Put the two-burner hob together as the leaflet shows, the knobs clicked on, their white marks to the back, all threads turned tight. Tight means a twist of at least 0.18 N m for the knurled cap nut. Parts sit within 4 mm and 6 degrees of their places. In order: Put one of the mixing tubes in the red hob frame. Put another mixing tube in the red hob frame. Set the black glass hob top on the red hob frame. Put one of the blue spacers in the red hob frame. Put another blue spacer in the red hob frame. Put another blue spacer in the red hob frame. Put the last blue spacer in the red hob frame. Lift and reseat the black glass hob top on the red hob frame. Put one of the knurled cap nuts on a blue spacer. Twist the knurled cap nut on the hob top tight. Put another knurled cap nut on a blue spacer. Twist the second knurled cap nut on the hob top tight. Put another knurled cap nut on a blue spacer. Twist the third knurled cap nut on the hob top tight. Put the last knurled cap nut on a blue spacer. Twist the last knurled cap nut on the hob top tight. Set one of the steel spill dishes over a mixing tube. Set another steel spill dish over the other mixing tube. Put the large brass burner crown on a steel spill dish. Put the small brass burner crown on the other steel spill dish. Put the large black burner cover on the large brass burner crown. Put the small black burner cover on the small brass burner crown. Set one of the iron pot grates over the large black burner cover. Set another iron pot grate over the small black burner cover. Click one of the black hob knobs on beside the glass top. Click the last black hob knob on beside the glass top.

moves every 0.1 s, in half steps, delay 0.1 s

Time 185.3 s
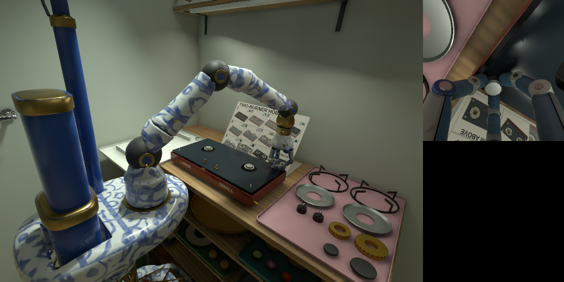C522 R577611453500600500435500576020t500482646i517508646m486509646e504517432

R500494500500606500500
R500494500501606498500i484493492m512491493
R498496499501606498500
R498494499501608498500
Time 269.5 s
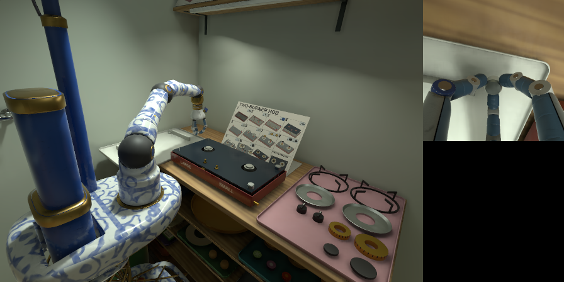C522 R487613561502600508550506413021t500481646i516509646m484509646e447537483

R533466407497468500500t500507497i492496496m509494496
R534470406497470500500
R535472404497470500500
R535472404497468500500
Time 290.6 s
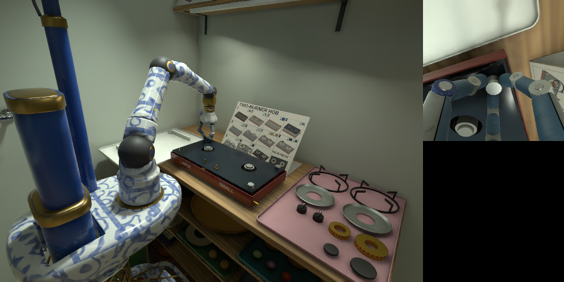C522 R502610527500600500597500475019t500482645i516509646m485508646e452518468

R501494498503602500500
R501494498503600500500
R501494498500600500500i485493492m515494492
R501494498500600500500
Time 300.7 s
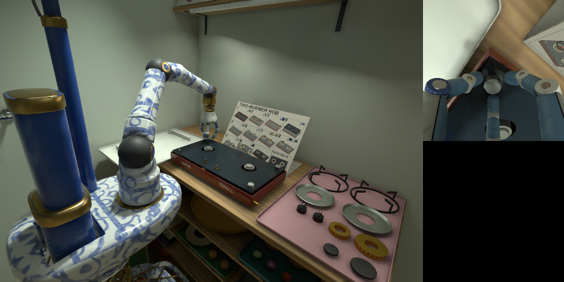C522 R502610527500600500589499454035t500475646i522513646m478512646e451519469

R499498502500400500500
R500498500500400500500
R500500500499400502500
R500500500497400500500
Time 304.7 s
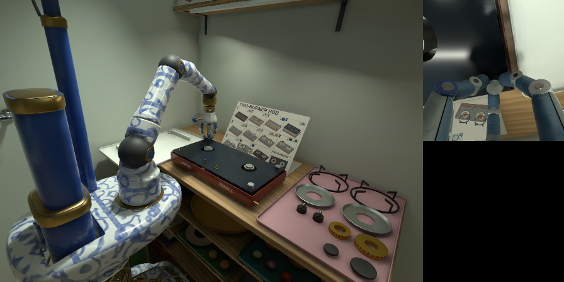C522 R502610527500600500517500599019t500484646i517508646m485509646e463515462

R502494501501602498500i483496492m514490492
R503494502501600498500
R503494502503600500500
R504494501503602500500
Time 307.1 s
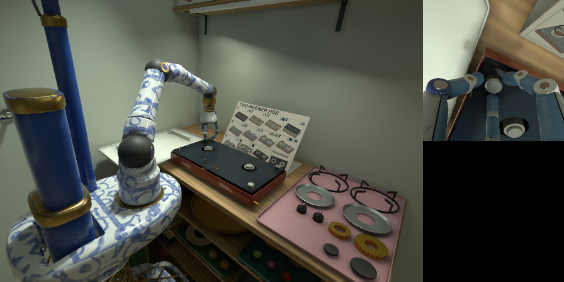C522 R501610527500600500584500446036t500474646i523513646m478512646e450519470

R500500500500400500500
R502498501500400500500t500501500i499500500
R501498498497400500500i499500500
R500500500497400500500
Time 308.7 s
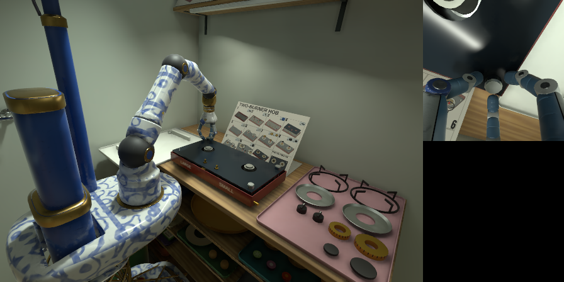C522 R501610527500600500423500564035t500475647i522513647m477512646e469514459

R500500500497400500500
R500500500497400500500
R500500500500400500500t500503500i498499500m502500500
R500500497500400500500t500508500i493496500m507497500e514502491
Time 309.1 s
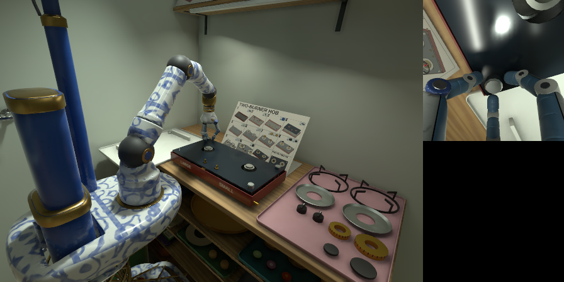C522 R502610527500600500400500492034t500475647i522513647m478512646e474515457

R498500499497408500500t500512500i490494500m510495500
R500500500498444499500t500511500i490494500m510494500
R500500500500480500500t500501499i499499499m500500499
Rt500505496i494494495m505497496
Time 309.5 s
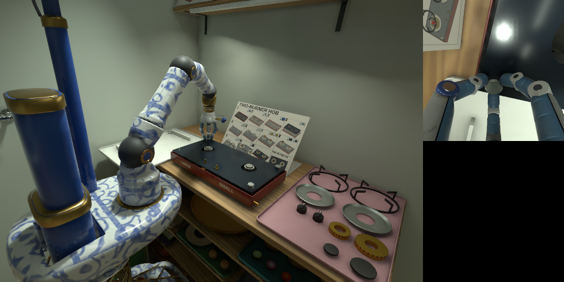C522 R501610527500600500414500449022t500481648i516510648m483509647e475515456

Rt500510493i488491491m511494492
R500498500t500509495i490493494m509495495
Ri491493495
hold
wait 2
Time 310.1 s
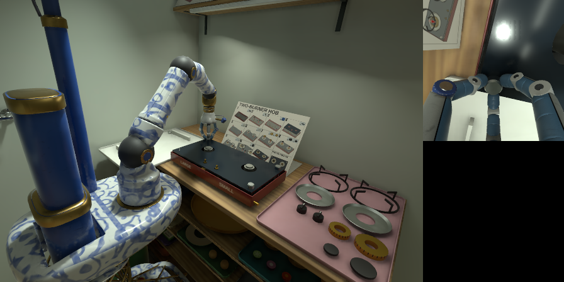C522 R501610527500600500414500450020t500482646i516510646m485509645e476516456

R499496502
hold
Ri491492494
Rt500510495i489491493m510494495
Rt500511495i487490492m511493494
R500496500502524501500t500517491i480486487m518489489
R500496500502566501500t500519490i478485485m520488487
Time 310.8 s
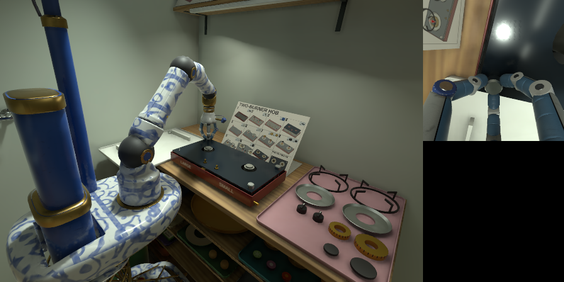C522 R501610527500600500412500452020t500482646i516509646m485509645e475516456

R500496500501592498500
R500496500501600498500
R500496500503600500500m518486488
R500494500502600501500i477487485
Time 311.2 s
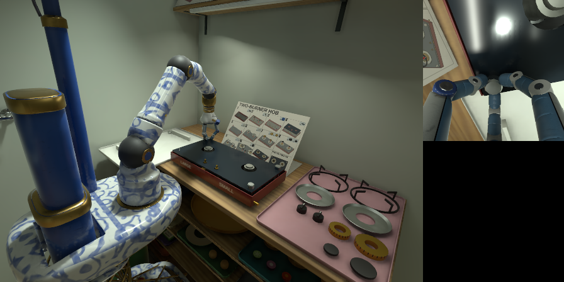C522 R501611527500600500402500519019t500483646i516508646m487510645e471515458

R498494499502602501500m517486488
R498494499503602500500
R498494499503600500500
R500494500502600501500e473500513
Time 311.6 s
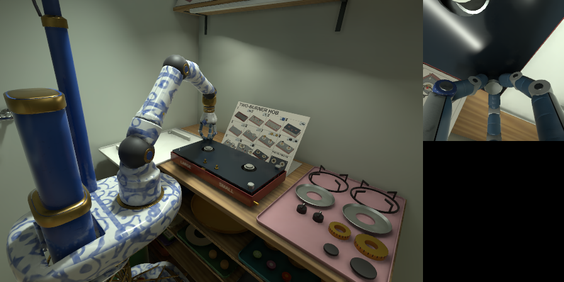C522 R502611527500600500444500583018t500483646i515508645m486509645e467515460

R500494500502600501500
R498494499501602498500
R498494499501594498500
R498494499502578501500m518486487
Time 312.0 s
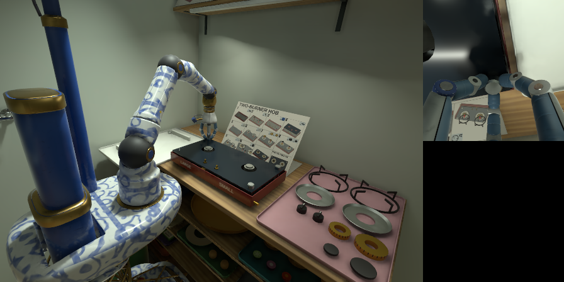C522 R502611527500600500526500597018t500483646i515508645m486509645e462515463

R498494499502568501500
R498494499500566500500
R498494499501568498500
R498494499503566500500
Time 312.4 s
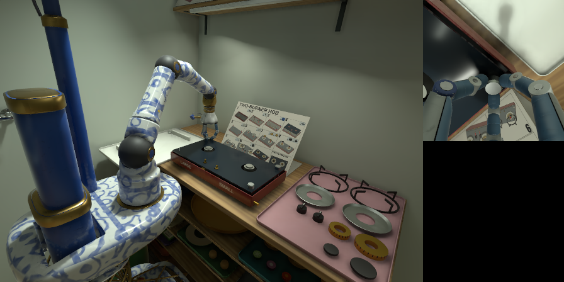C522 R502611527500600500566500575018t500483646i515509645m485509645e459516465

R498494499502566501500
R497494500500566500500
R497494500500566500500
R498492499503566500500i479486486m519485487
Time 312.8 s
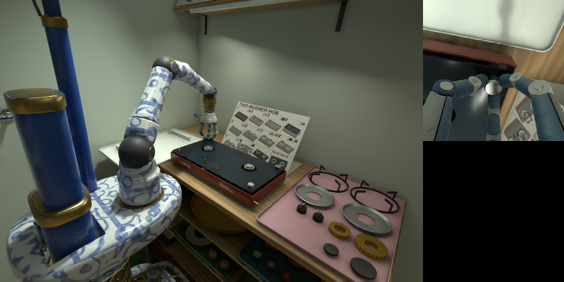C522 R502611527500600500594500533019t500483646i515509645m485509645e456517466

R498492499501566498500
R498494499500566500500
R497494500502566501500
R497492500503566500500e479506509
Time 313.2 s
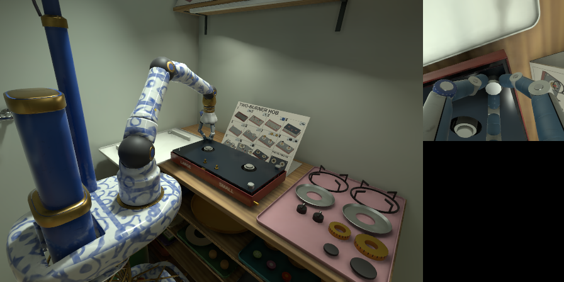C522 R502611527500600500598500482019t500483646i515509646m485509645e454518468

R497492500501566498500e477506511
R497492500500568500500
R498492499502568501500m518484486
R497492500501566498500
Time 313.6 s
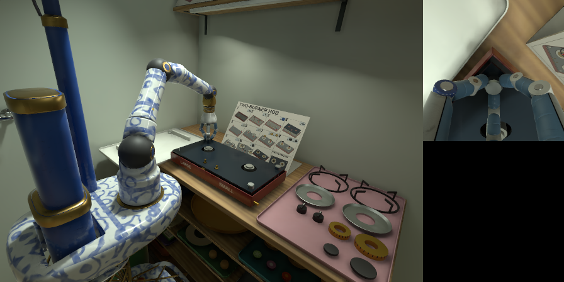C522 R502611527500600500572500430019t500483646i515509646m485509645e450519470

R497492500500566500500
R497492500502566501500
R497492500502566501500
R497492500500566500500
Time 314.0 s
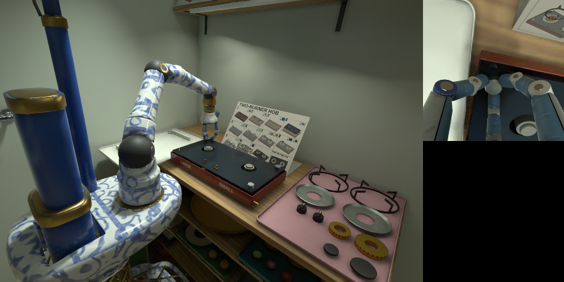C522 R502611527500600500528500404019t500483646i515509646m486509645e447521472

R499492502501566498500
R497492500501566498500
R497492500500552500500
R499492502500524500500
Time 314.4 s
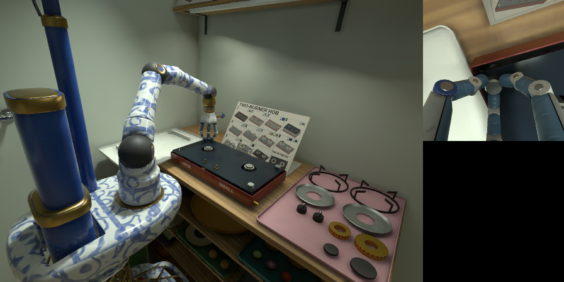C522 R502611527500600500485500401019t500483646i516509646m486509645e444523474

hold
hold
R498498499500500500500
hold
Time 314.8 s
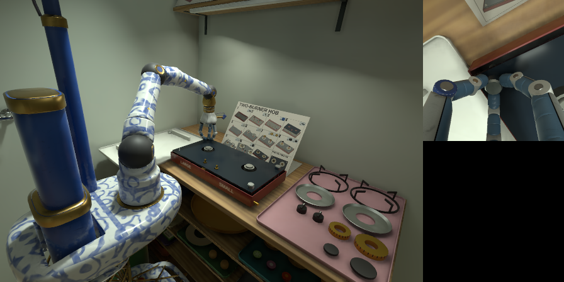C522 R502611527500600500479500402018t500483646i515509646m486509645e444523474

hold
Ri478486485m517484487
R500500500500500500500
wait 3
R498498499t500513494i484489490m513489492
R497494500500498500500t500504498i495497498m504496498
R497492500500496500500t500499500i500501500m499500500
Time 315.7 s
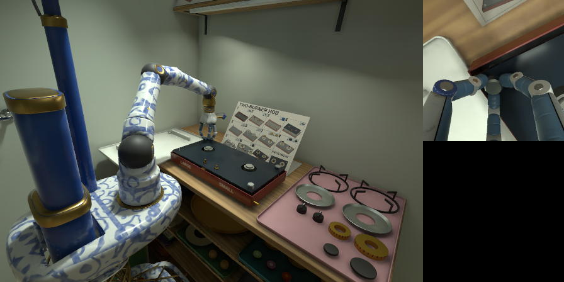C522 R501611527500600500478500402020t500482646i516509646m486509645e444523474

R497492500t500499500i501501500m499501500
Rt500499499i501500499m498501499
Rt500498500i500500499m498501500
Rt500495500i502501499m496502500
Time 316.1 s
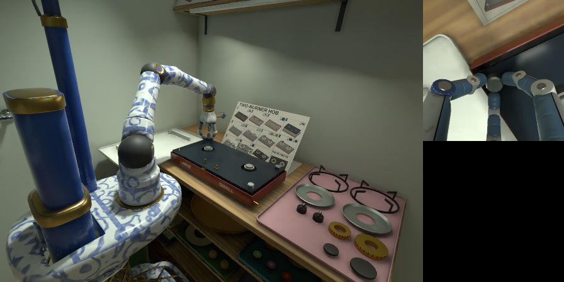C522 R501610527500600500480500402026t500479646i520511647m483511645e444523473

Rt500495500i503502499m496502501
Rt500496500i503502500m496502501
Rm497501501
R500500500500490500500
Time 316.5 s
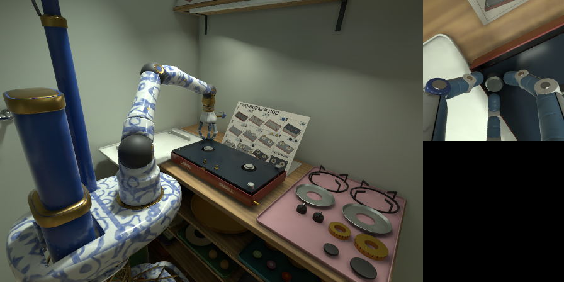C522 R501610527500600500480500402034t500475646i522513646m479512646e444523473

R500500500500450500500
R501500498499410502500
R501498498497396500500
R500498500498394499500m499500500
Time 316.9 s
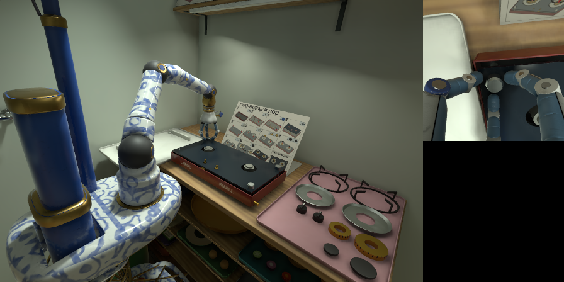C522 R501610527500600500536500407035t500475646i522513646m479512646e448520471

R500500500500394500500
R503500500500394500500
R500500500500394500500
R500498500498392499500
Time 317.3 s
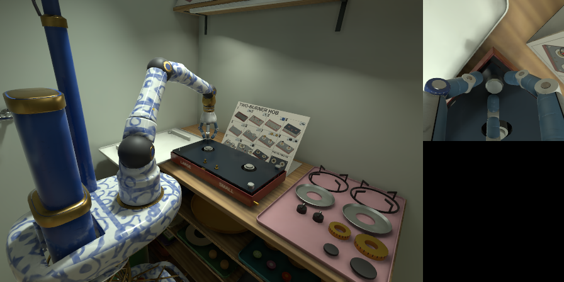C522 R501610528500600500593500464035t500475646i522513646m478512646e453517468

R501498498498394499500e516494492
R500498500497394500500
R500500500497394500500
R502500501499394502500
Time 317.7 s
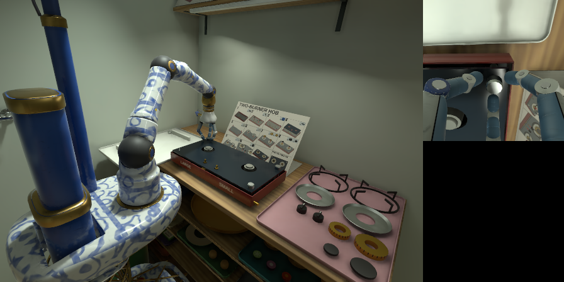C522 R501610527500600500590500544035t500475646i522513646m478512646e457516465

R500500500499392502500
R500500500498392499500t500503500i498499500m502499500
R501500498498394499500t500508500i493496500m507496500
R500500500499406502500t500511500i490494500m510495500
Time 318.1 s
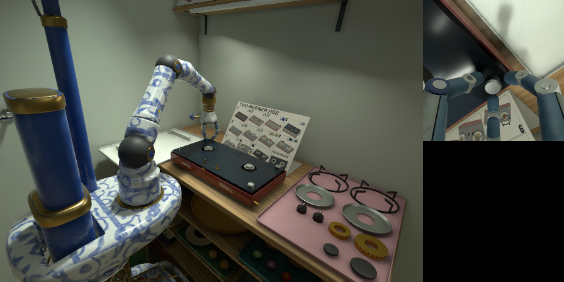C522 R501610527500600500519500598027t500479646i519511647m481511646e462515462

R500500500500444500500t500511500i490494500m510495500
R500498500500482500500t500502498i498499498m503499498
Rt500506496i493496495m509495494
Rt500510494i489493492m514493491
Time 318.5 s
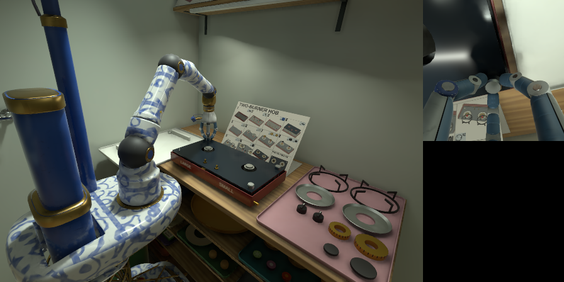C522 R501610527500600500503500600022t500481647i516509646m483509647e464515462

Rt500508496i492495495m510495494
Ri493496496
R500498500500506500500t500510495i491495495m512494493
R500498500500532500500t500512494i488493493m515492492
R500498500501556498500t500512494i487493493m516491492
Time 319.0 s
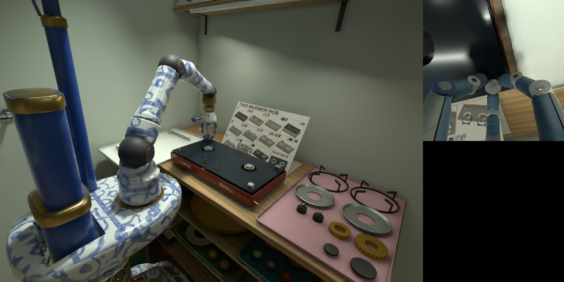C522 R501610527500600500514500599021t500482646i516508645m484510645e464515462

R500498500501564498500t500513494i485493492m516490491
R498498499502564501500t500515492i483492490m518488489
R498498499502564501500t500517491i481491489m520486487
R498496499500566500500t500517491i480490488m521485486
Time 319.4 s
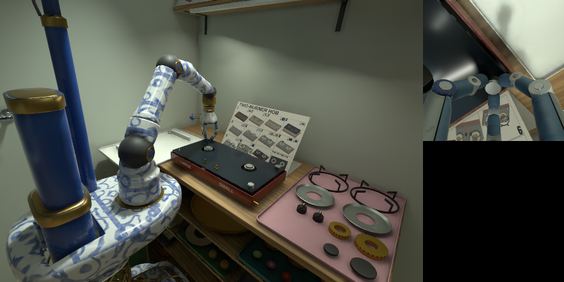C522 R501611527500600500554500584020t500482645i515508645m484510645e461515463

R498496499500566500500t500517491e479504512
R498496499500566500500
R498496499500564500500
R498496499502564501500
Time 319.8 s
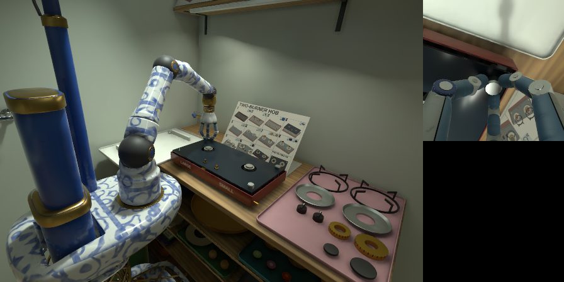C522 R501611527500600500589500546019t500483645i515508645m484510645e457516466

R498496499503566500500
R498496499500564500500
R498494499500564500500
R498494499500566500500i480490488m520484486
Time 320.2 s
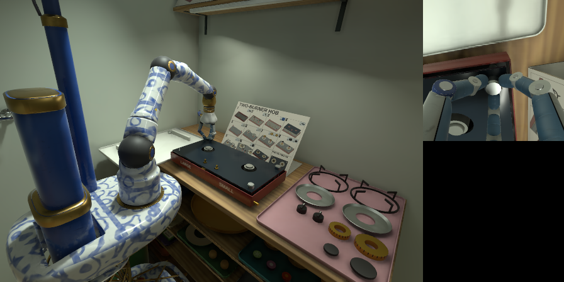C522 R502611528500600500600500491019t500483645i515508645m484510645e454517467

R497494498500566500500
R497496498500564500500
R497496498502564501500
R496494499502566501500
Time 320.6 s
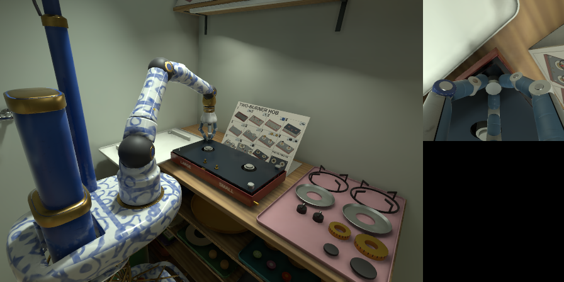C522 R502611527500600500586500449019t500483645i515509645m485510645e452518469

R496494499500564500500
R496496499500564500500
R496494499502564501500
R496494499502566501500m519483486e480510510
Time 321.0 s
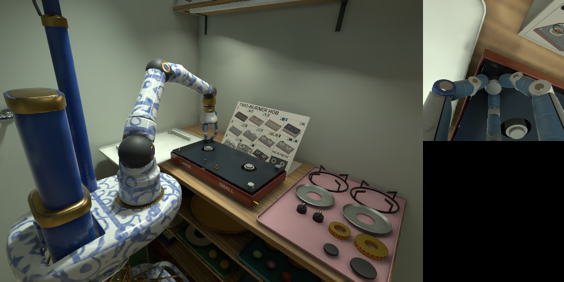C522 R502611527500600500551500414019t500483645i515509645m485510645e449520471

R496494499500566500500
R496494499500564500500
R496494499502564501500
R496494499500558500500
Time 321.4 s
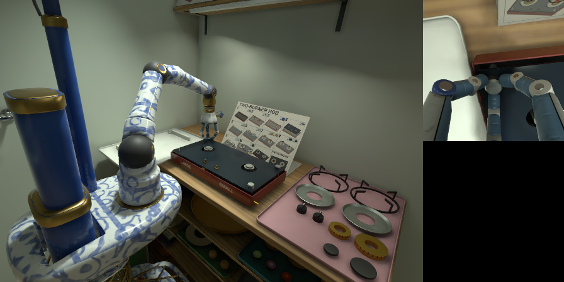C522 R502611527500600500503500400019t500483645i515509645m485509645e445522473

R496494499500534500500
hold
hold
R498498499500500500500
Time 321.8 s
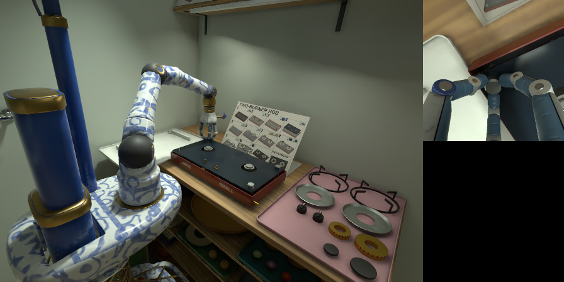C522 R502611527500600500481500402019t500482646i516508645m485509645e444523474

hold
hold
hold
R500498500500500500500t500518490i479491488m518483486
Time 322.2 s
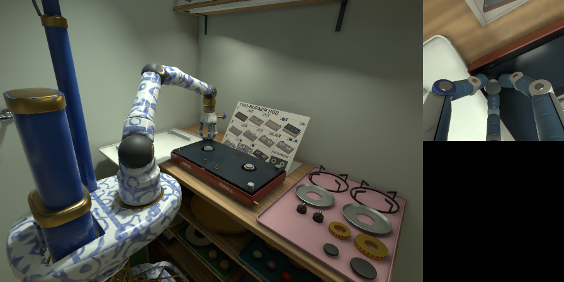C522 R502611527500600500480500402019t500482646i515508645m485509645e444523474

hold
R498498499
hold
Rt500516491i482491490m518487488
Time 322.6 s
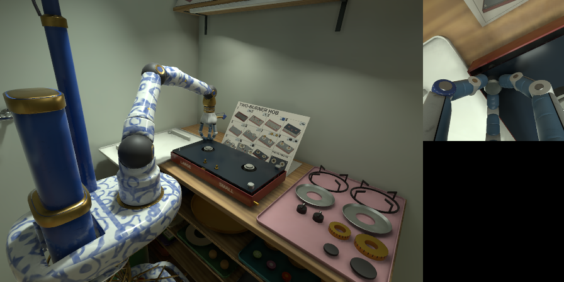C522 R502611527500600500479500402019t500482645i515509645m484508645e444523474

R497496500t500508496i492496496m508493495
R496494502t500499500i500500501m500500501
R496492502502496501500i501501500m499500500
Rt500499500m499500500
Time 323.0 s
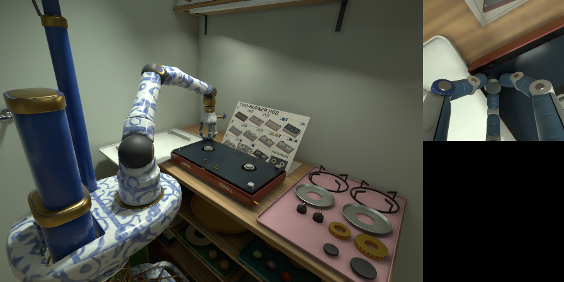C522 R501610527500600500480500402023t500480646i518510646m483509646e444523473

R498498499500498500500t500498500i500500499m498500499
Rt500496500i501501499m497502500
Rt500497500
Ri500501499
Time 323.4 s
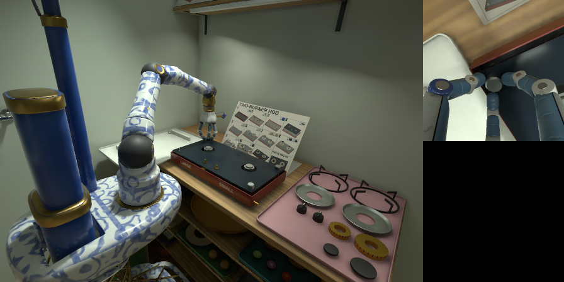C522 R501610527500600500481500402029t500477646i519511646m481510646e444523473

hold
hold
R500500500500470500500
R500500500498426499500
R500500500498404499500i501500500m499501500
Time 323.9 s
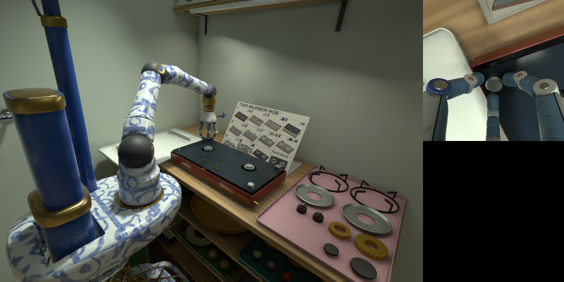C522 R501610527500600500508500400029t500477646i519512645m480511646e446522472

R500500500500398500500t500499500i501500501
R501500498500398500500
R500498500498400499500i501500501
R500498500497400500500t500499501i501501501m499501501
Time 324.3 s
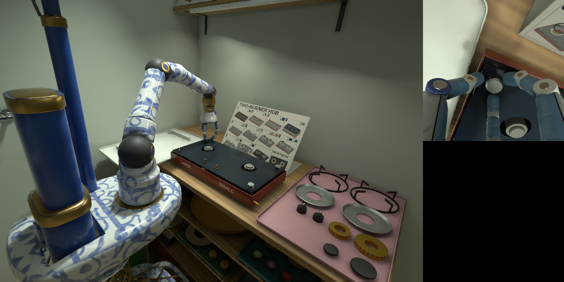C522 R501610527501600500576500435032t500476646i520512646m479511646e451518469

R500498500499398502500t500499501
R501500498500398500500i501501500e517492490
R500500500498400499500t500499500i501500500m499501500
R500500500498400499500i501500500
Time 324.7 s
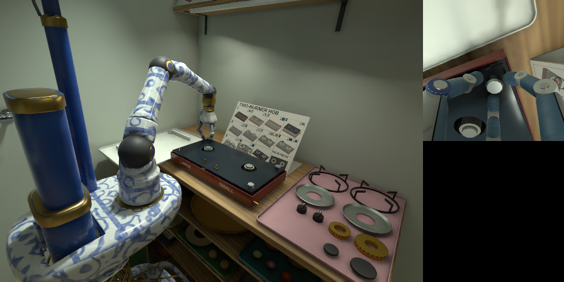C522 R501610527501600500598499518034t500475647i522513646m478513647e455517467

R502500501499398502500
R500500500497398500500
R500500500498400499500
R500498500500398500500
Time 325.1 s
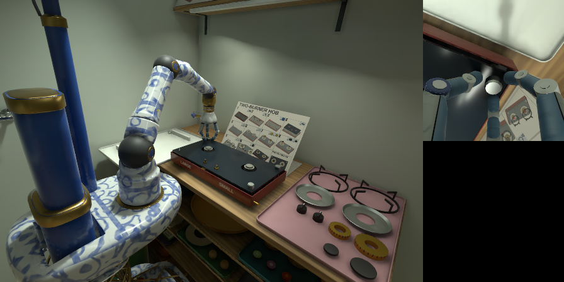C522 R501610528500600500557500582035t500474647i522513647m478513647e460515464

R501498498497398500500
R501500498497400500500
R500500500497400500500
R500500500498398499500
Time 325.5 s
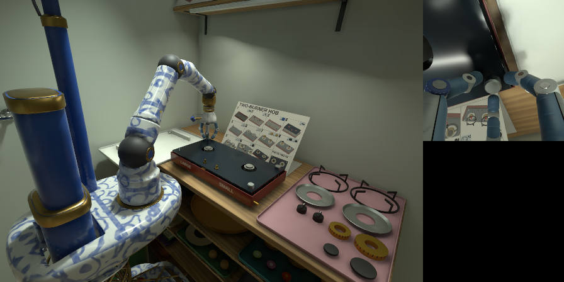C522 R501610527500600500492500600035t500474647i522513647m478513647e465515461

R500500500500398500500
R500500500499398502500e516500492
R500500500497400500500
R500500500498400499500
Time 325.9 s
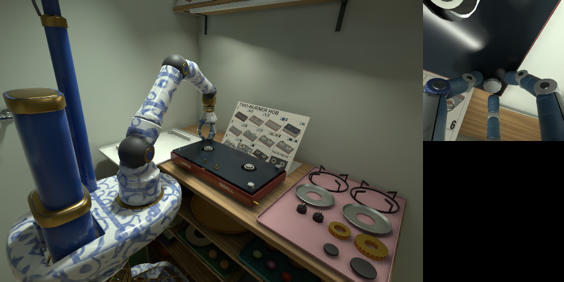C522 R501610528500600500418500557035t500474647i522513647m478513647e469515460

R501500498498398499500
R500500500498398499500
R500500500499398502500t500501500i499500500m501500500
R500500500499400502500t500507500i494497500m506497500
